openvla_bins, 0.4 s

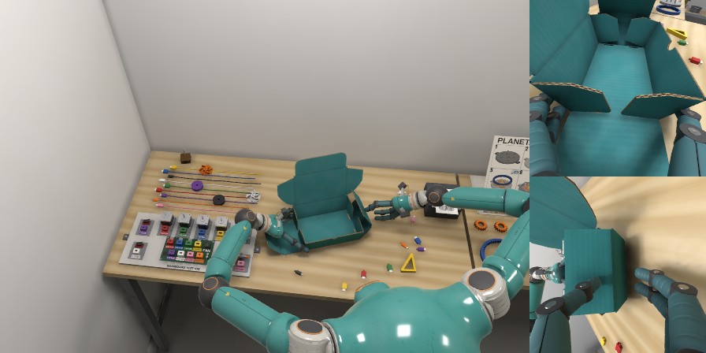R 391 127 1620, -74 28 62, 68 36 64, 47, tips 0 -33 145, 12 31 147, -12 32 147. L 123 196 1634, 80 23 55, 26 70 -66, 126, tips 0 86 140, 12 -89 138, -12 -80 143. Base. Camera 1406, -3 -65 -76

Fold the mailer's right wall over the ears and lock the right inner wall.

98 133 123 128 128 128 96 128 128 128 128 128 128 128 128 128 128 128 128 128 128 128 255 128 123 130 128 131 129 128 132 130 128 128 128
